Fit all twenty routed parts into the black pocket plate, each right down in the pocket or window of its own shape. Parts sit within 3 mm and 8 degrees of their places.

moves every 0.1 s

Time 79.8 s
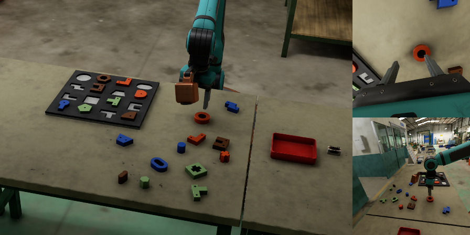C533 R534745652499600501591501459068

R522511490
R511510496
R504506499500501500500
hold
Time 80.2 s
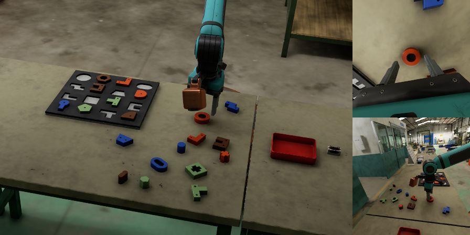C533 R540748649500600500590500456068

hold
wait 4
R499499501
hold
hold
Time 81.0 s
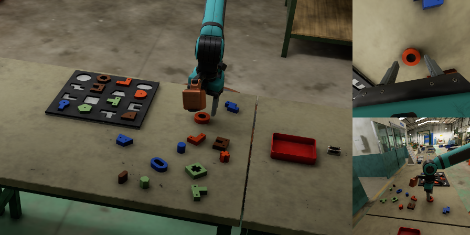C533 R540749649500600500590500456068

hold
hold
R500503501
R500507501
R500511501
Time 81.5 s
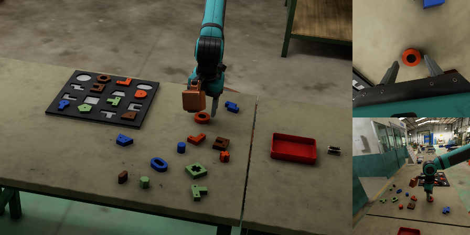C533 R539750649500600500590500456068

R500513501
R500513501
R500511501
hold
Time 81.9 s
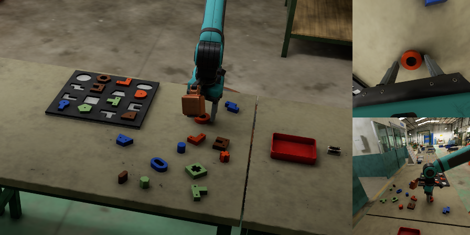C533 R539754649500600500590500456068

R500504501
hold
hold
hold
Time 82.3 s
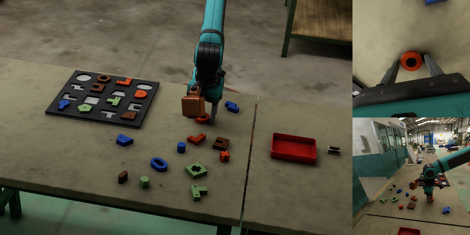C533 R539755649500600500590500456068

R500499501500500500460
R500499501500500500460
R500499501500500500460
R500499500499500500490
R500495500499500500490
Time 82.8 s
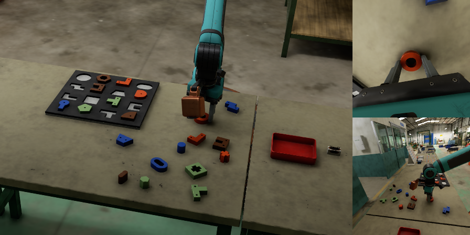C533 R539755649500600500590500456053

R500489501500500500490
R495480503
R487471508500501500500
R473468514500502500500
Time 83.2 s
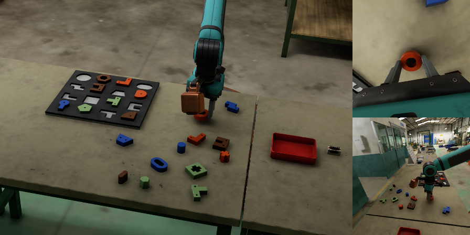C533 R538751650500600500590500456053

R459470522500503500500
R447477527500504500500
R440484531500504500500
R436490533500504501500
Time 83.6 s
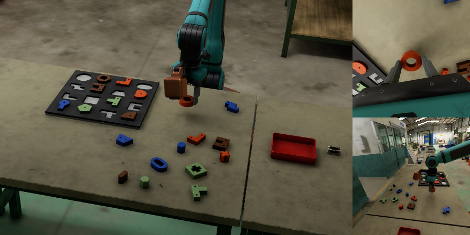C533 R523743657501600500588499452053

R435495533500504501500
R435497533500504501500
R435498533500504501500
R435499534500504501500
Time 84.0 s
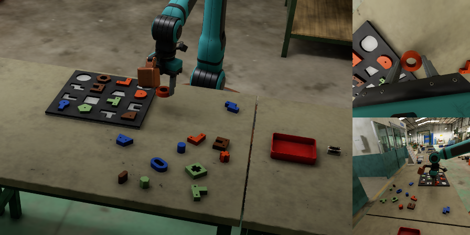C533 R503742668501600499586499448053

R435499534501505501500
R435499534501505501500
R434499533501505501500
R434500533500504501500
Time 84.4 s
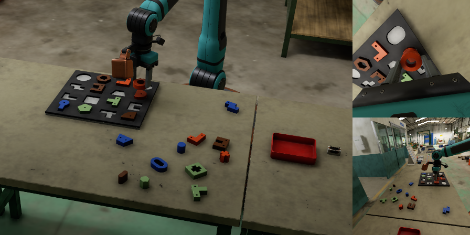C533 R482742678501600500583499444053

R435500533500504501500
R435499534500504501500
R435499534501504501500
R435499534501504501500
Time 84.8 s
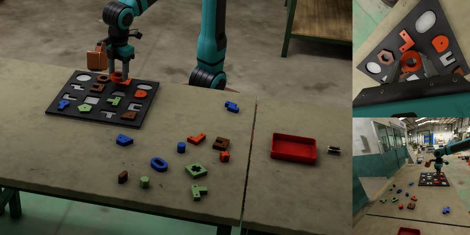C533 R461742689501600499580499440053

R435500533501505501500
R436503532500505501500
R440506531500504501500
R448511527500503501500
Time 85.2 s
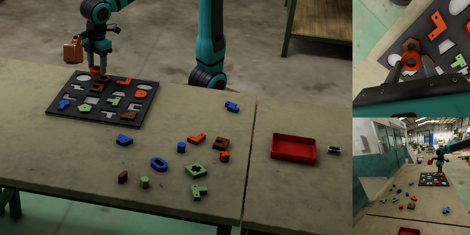C533 R441743699501600500577499436053

R458515522501503501500
R471517515
R484517509
R494513504
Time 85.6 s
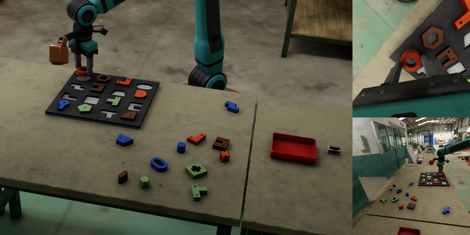C533 R430748705500600500575500434053

hold
hold
hold
hold
R501499501
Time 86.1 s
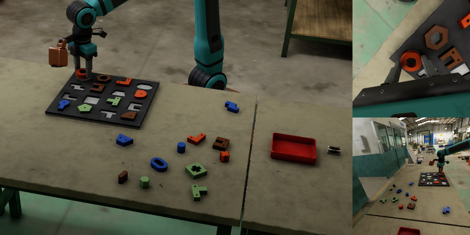C533 R430750705500600501575501434053

R501500501
R501502501
R501504501
R501506501
